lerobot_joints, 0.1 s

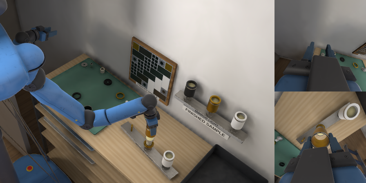R joints 41 30 88 2 -109 -10, 495 -570 214, 13 -8 -99, -51 -86 0, 57. L joints 8 -11 142 1 -60 -1, 518 273 360, 94 12 -32, 12 -99 0, 42. Torso joints 808. Base. Camera -368 -1126 1573, 54 42 -73, 68 -73 8
{"right_j1.pos": 41.2, "right_j2.pos": 30.2, "right_j3.pos": 88.0, "right_j4.pos": 1.7, "right_j5.pos": -109.4, "right_j6.pos": -9.7, "right_grip.pos": 61, "left_j1.pos": 7.8, "left_j2.pos": -11.0, "left_j3.pos": 142.5, "left_j4.pos": 1.0, "left_j5.pos": -59.8, "left_j6.pos": -0.7, "left_grip.pos": 44, "t1.pos": 807.7, "forward.pos": 0.0, "left.pos": 0.0, "turn_left.pos": 0.0}

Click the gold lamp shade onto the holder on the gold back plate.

{"right_j1.pos": 41.0, "right_j2.pos": 30.0, "right_j3.pos": 87.8, "right_j4.pos": 1.7, "right_j5.pos": -109.0, "right_j6.pos": -9.6, "right_grip.pos": 47, "left_j1.pos": 7.9, "left_j2.pos": -11.0, "left_j3.pos": 142.5, "left_j4.pos": 1.0, "left_j5.pos": -59.9, "left_j6.pos": -0.7, "left_grip.pos": 44, "t1.pos": 807.7, "forward.pos": 0.0, "left.pos": 0.0, "turn_left.pos": 0.0}
